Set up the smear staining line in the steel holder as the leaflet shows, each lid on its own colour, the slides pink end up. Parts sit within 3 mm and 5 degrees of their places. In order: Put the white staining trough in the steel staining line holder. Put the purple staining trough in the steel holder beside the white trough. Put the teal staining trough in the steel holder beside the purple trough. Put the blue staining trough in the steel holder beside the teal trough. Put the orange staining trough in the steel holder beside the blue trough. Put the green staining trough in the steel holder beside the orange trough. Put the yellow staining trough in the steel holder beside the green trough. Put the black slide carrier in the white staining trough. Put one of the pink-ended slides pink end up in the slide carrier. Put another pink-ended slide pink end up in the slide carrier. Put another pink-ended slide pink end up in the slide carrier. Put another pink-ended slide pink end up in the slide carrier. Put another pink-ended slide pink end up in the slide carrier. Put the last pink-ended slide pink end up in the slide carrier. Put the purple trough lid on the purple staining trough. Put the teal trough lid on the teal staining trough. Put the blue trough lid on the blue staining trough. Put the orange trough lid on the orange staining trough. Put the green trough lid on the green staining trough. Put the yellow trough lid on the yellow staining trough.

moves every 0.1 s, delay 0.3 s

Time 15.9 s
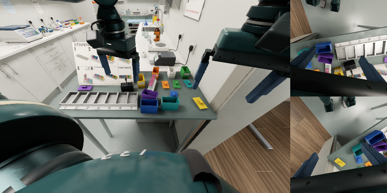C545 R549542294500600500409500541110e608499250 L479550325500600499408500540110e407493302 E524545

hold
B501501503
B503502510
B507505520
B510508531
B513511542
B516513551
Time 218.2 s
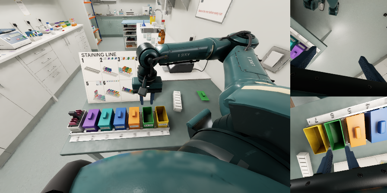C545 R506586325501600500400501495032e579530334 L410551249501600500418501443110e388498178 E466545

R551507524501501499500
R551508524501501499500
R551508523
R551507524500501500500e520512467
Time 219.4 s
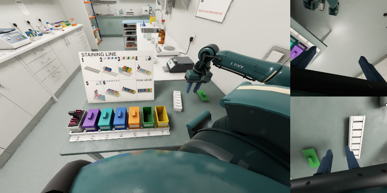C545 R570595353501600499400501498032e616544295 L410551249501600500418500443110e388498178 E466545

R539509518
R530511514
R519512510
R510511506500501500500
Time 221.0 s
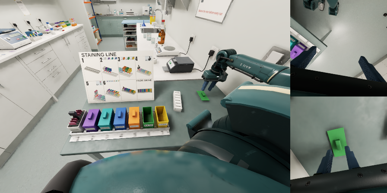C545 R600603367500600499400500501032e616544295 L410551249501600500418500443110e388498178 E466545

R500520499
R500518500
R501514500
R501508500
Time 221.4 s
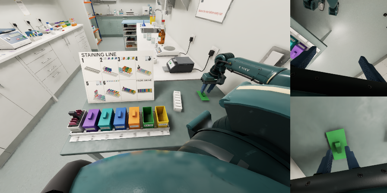C545 R600609366500600500400500501032e616544294 L410551249501600500418500443110e388498178 E466545

Re500503499
R500500500
hold
R500500500500500500477
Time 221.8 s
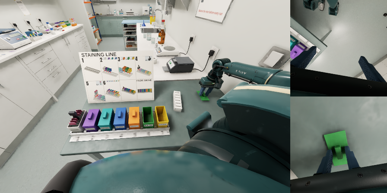C545 R600615366500600500400500501032e616544295 L410551249501600500418500443110e388498178 E466545

hold
hold
hold
hold
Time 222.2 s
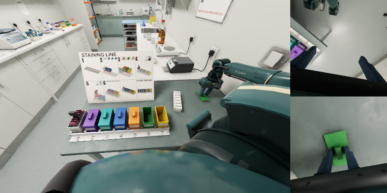C545 R600615366500600500400500501026e616544295 L410551249501600500418500443110e388498178 E466545

hold
R499498500
R495487498
R487476493
R472474485
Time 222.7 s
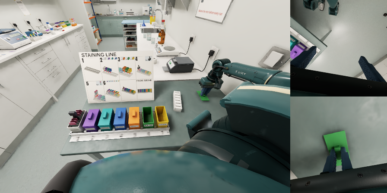C545 R600615366500600500400500501013e616544295 L410551249501600500418500443110e388498178 E466545

R458479478499499500500e502503494
R451485475e501503497
R449488474e499501502
R448490473499499501500e499499504
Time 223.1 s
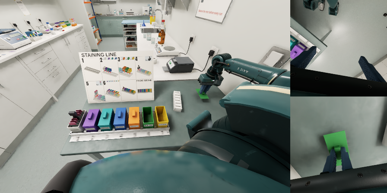C545 R592606362501600501400501501013e617544293 L410551249501600500418500443110e388498178 E466545

R448489473500498501500e496497510
R448489473e494498514
R448489473499499501500
R448489474499499501500
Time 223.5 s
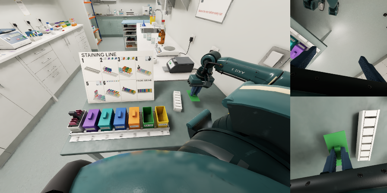C545 R571601352501600500400501500013e617545293 L410551249501600500418500443110e388498178 E466545

R448490473
R449490473499499500500
R449489473
R448489473499498501500
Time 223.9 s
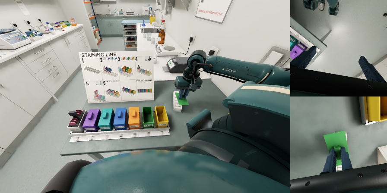C545 R550596341500600501400500498013e614543300 L410551249501600500418500443110e388498178 E466545

R448489473
R450490475e458482539
R453491475500499500500e454479536
R458494478
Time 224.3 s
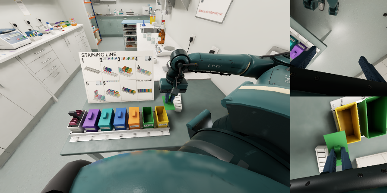C545 R528592330501600500400501496013e604538316 L410551249501600500418500443110e388498178 E466545

R465498482
R476505488499499501500
R486510493
R495508497
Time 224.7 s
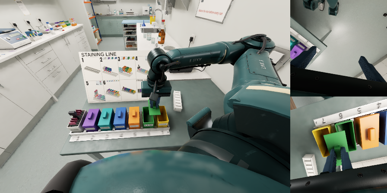C545 R510588321501600501400501495013e585530331 L410551249501600500418500443110e388498178 E466545

hold
hold
hold
hold
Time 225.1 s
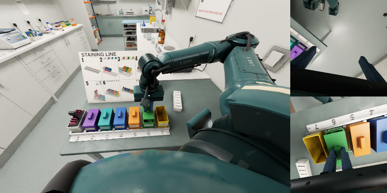C545 R504591318500600500400500494013e577529335 L410551249501600500418500443110e388498178 E466545

R500500501
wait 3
R501504499500500499500
R501508499
R501511499500500499500
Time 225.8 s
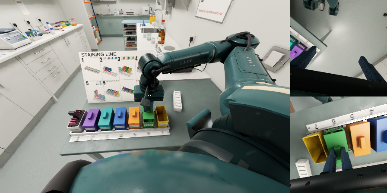C545 R505591319500600500400500494013e577530335 L410551249501600500418500443110e388498178 E466545

R500511499
R500510499
R500509500
hold
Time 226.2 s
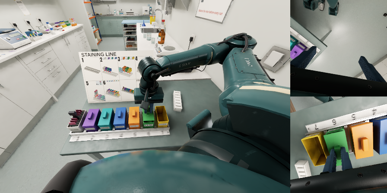C545 R505594318501600500400501494013e576531336 L410551249501600500418500443110e388498178 E466545

hold
R500501500
hold
R500501500500500499539
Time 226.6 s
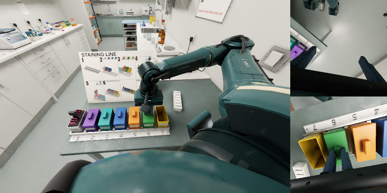C545 R505597318501600500400501494013e576532336 L410551249501600500418500443110e388498178 E466545

hold
hold
hold
hold
hold
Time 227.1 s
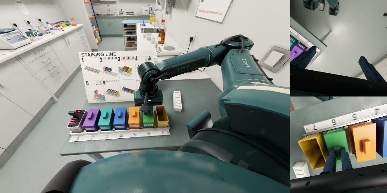C545 R505597318502600501400502494013e576532336 L410551249501600500418500443110e388498178 E466545

hold
hold
hold
hold
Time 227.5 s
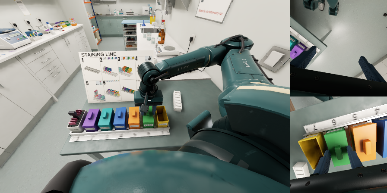C545 R505597318502600500400502494046e575532336 L410551249501600500418500443110e388498178 E466545

R500498500
R502486500500501500500
R507475502500502500500
R525478506501508499500
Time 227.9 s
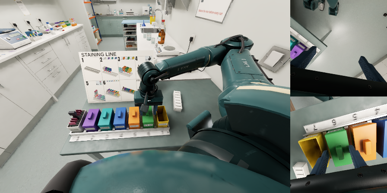C545 R505597318502600500400502494052e575532336 L410551249501600500418500443110e388498178 E466545

R543487510501514497500
R554497512501517496500
R556502513502518496500
R556505513502518496500
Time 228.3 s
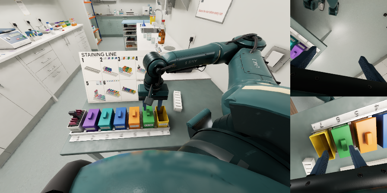C545 R512589320503600501400503502052e581530333 L410551249501600500418501443110e388498178 E466545

R557506512503518496500
R556506511503517496500
R556505510503518496500
R557505509503518496500e526519447
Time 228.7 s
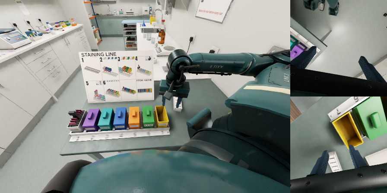C545 R535590325508600502404507528052e602537317 L410551249501600500418501443110e388498178 E466545

R557506506503518496500e522516446
R556506503504518497500e517502446
R558506502504518496500e514492447
R558505500504518496500e510496448
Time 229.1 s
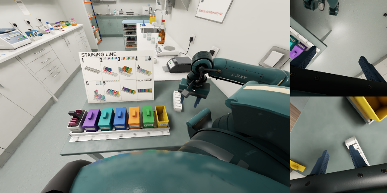C545 R558592328513599503415510551052e616545296 L410551249501600500418501443110e388498178 E466545

R557504498505518496500
R557505496505517497500
R557505494505517497500e499502455
R557505492505518497500e496504461
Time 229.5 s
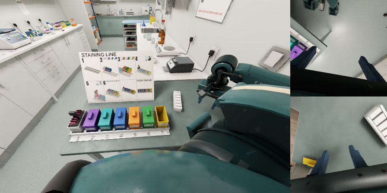C545 R581595328519598504431510572052e622545274 L410551249501600500418500443110e388498178 E466545

R555505491505517497500e495504464
R555505491505517497500e494504470
R552505491505516497500e494504475
R544507492505513497500e495503480
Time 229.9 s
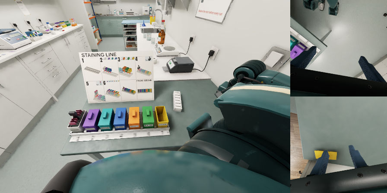C545 R605597325524597506452507587052e621546255 L410551249501600500418500443110e388498178 E466545

R536508494504511498500e496504486
R525510496503508498500
R515511498502505499500
R506508499
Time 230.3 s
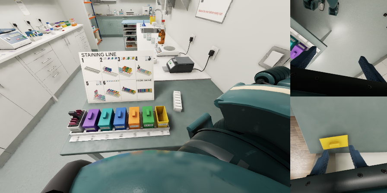C545 R625599321529596507471502596052e619547244 L410551249501600500418500443110e388498178 E466545

hold
hold
R499507499
R498515498
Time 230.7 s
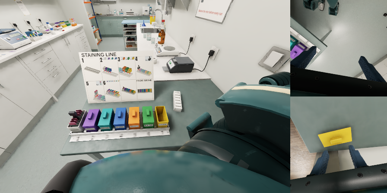C545 R630603320530595507477500597052e618549242 L410551249501600500418500443110e388498178 E466545

R497519498e501494502
R498519498e502487503
R499517499e502489504
R500513500500501500500e502492505
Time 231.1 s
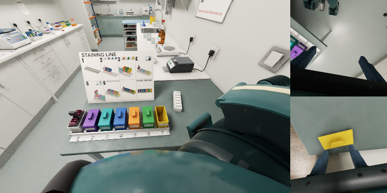C545 R630607320530595507477500597052e618549242 L410551249501600500418500443110e388498178 E466545

R500508500
hold
hold
hold
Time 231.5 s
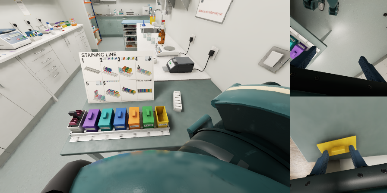C545 R630613319530595507478500597052e619545243 L410551249501600500418500443110e388498178 E466545

R500500500500499500477
hold
hold
hold
hold
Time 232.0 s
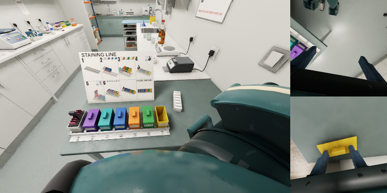C545 R630613319530595507477500597048e619545243 L410551249501600500418500443110e388498178 E466545

hold
R499498500
R495488501500501500500e502484504
R488478502e503479505
R472476506500501500500
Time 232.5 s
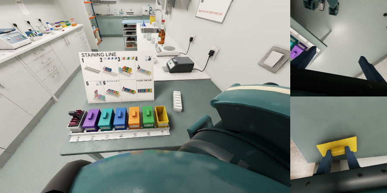C545 R630613319530595507477500597033e619544243 L410551249501600500418500443110e388498178 E466545

R458479509500502500500
R450485511499502500500
R448489511499502501500e506503532
R447491511500502501500e505506537
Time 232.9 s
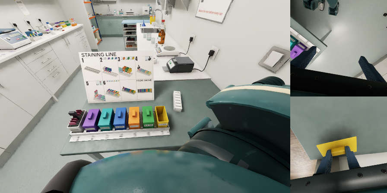C545 R624606320531595507478500598033e619539245 L410551250501600500418500443110e388498178 E466545

R448491510500502500500e504506541
R447490509500502500500e501503548
R447490506500503501500e497503550
R447490504500503501500e494503552
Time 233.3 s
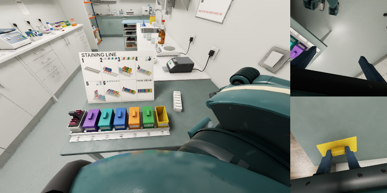C545 R603601325531595506481500598033e622539257 L410551249501600500418500443110e388498178 E466545

R447491501e489504555
R447491498499502500500
R447490496499503500500
R447490494
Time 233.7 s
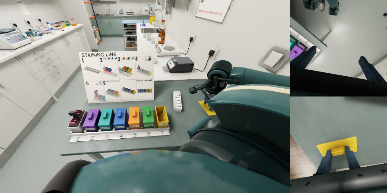C545 R581597328531595505485500599033e621540278 L410551249501600500418500443110e388498178 E466545

R447490491500502501500
R448491488500503501500
R448491487
R450491488499503500500e451491547
